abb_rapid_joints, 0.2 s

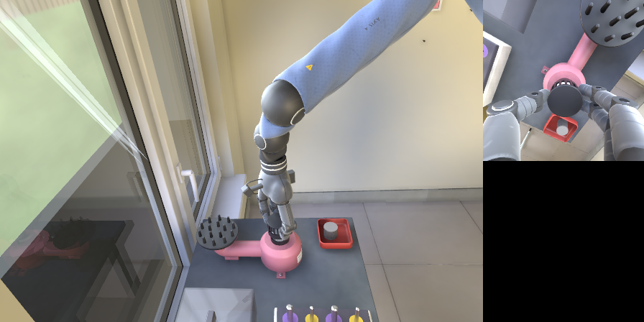R joints -40 136 23 104 -56 26 -158, 734 -483 906, 0 0 -100, 43 -90 0, 48, tips 0 -35 176, 15 35 178, -15 36 178. Torso joints 554. Base. Camera 702 138 1510, 14 -83 -54, -99 -10 -11
MoveAbsJ [-39.6,135.5,23.2,104.2,-56.4,26.1,-158.5], vmax, fine, tool0;
g_MoveTo 47.9;
Set_thumb [0.0,-34.6,175.9];
Set_index [15.2,35.4,177.7];
Set_middle [-15.2,36.3,177.6];
Set_torso [554.2];
Set_base [0.0,0.0,0.0];

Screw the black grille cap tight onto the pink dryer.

MoveAbsJ [-40.2,135.4,23.2,104.4,-56.0,25.4,-158.1], vmax, fine, tool0;
g_MoveTo 33.0;
Set_thumb [0.0,-3.1,164.2];
Set_index [15.2,9.3,170.6];
Set_middle [-15.2,10.2,170.6];
Set_base [0.1,0.0,0.0];
